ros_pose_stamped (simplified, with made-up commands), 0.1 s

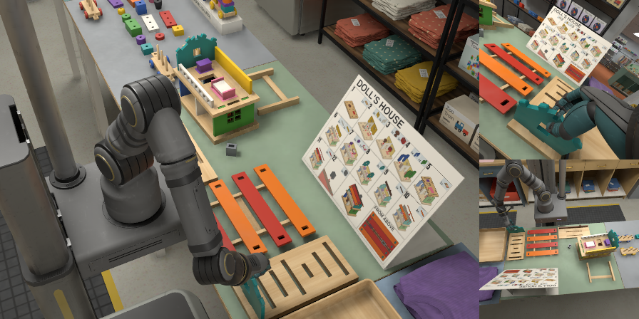R 224 -279 109, 0 25 -97, 100 0 0, 17, tips 13 24 104, 20 54 105, 5 54 106. Base. Camera -86 -856 1103, 32 64 -70, 90 -44 0
pose: {position: {x: 0.2238, y: -0.2788, z: 0.1094}, orientation: {x: -0.700, y: -0.703, z: -0.088, w: 0.089}}
gripper: {position: 0.0173}
thumb: {thumb_x: 0.0129, thumb_y: 0.0241, thumb_z: 0.1042}
index: {index_x: 0.0201, index_y: 0.0538, index_z: 0.1051}
middle: {middle_x: 0.0053, middle_y: 0.0543, middle_z: 0.1058}
base: {forward: 0.0000, left: 0.0000, turn_left: 0.000}

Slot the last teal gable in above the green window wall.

pose: {position: {x: 0.2240, y: -0.2786, z: 0.1091}, orientation: {x: -0.700, y: -0.703, z: -0.088, w: 0.089}}
gripper: {position: 0.0121}
thumb: {thumb_x: 0.0129, thumb_y: 0.0271, thumb_z: 0.1042}
index: {index_x: 0.0201, index_y: 0.0508, index_z: 0.1051}
middle: {middle_x: 0.0053, middle_y: 0.0493, middle_z: 0.1048}
base: {forward: 0.0000, left: -0.0001, turn_left: 0.000}
